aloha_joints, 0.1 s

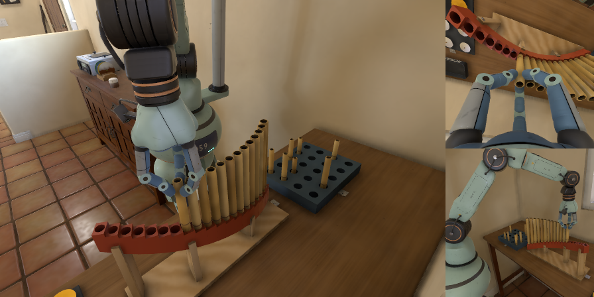R joints 33 28 81 5 63 -115, 472 -297 257, 3 -1 -100, 16 99 0, 10, tips 0 -12 146, 11 7 145, -12 7 146. Torso joints 287. Base. Camera 780 -421 520, -69 50 -52, 62 79 -7
[0.568, 0.490, 1.417, 0.085, 1.105, -2.009, 0.07, 0.000, -0.012, 0.146, 0.011, 0.007, 0.145, -0.012, 0.007, 0.146, 0.287, 0.000, 0.000, 0.000]

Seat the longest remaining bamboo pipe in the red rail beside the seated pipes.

[0.567, 0.499, 1.432, 0.085, 1.080, -2.009, 0.00, -0.001, 0.002, 0.138, -0.008, -0.002, 0.133, 0.011, -0.004, 0.130, 0.287, 0.000, 0.000, 0.000]
